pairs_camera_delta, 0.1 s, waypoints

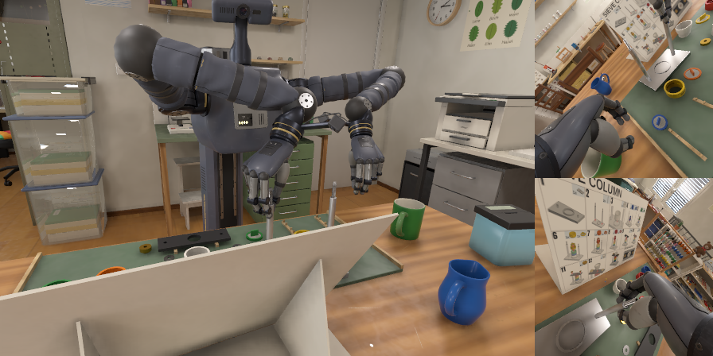R 5 62 597, -1 95 30, -67 22 -71, 5, tips 10 37 124, 23 57 125, 6 55 124, -10 43 56, -22 42 51. L 242 24 815, -2 95 30, -4 -30 95, 27, tips 15 -26 124, 23 -68 125, 7 -68 125, -10 -40 66, -21 -39 60. Base. Camera 411, 2 -95 -31

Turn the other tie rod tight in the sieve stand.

R: position x=-1 y=+0 z=-2 rotation rx=-0.9 ry=+36.0 rz=+11.9 grip=-5 thumb thumb_x=+8 thumb_y=+10 thumb_z=-3 index index_x=+0 index_y=-1 index_z=+0 middle middle_x=+0 middle_y=+1 middle_z=+0 ring ring_x=+0 ring_y=+0 ring_z=+0 little little_x=+1 little_y=-1 little_z=+0 | L: position x=+0 y=+1 z=-1 rotation rx=+0.1 ry=-0.1 rz=+0.1 grip=+1 thumb thumb_x=+0 thumb_y=+0 thumb_z=+0 index index_x=+0 index_y=-1 index_z=+0 middle middle_x=+0 middle_y=+0 middle_z=+0 ring ring_x=+0 ring_y=+0 ring_z=+0 little little_x=-1 little_y=+0 little_z=+0 | base forward=+0 left=+0 turn_left=+0.0
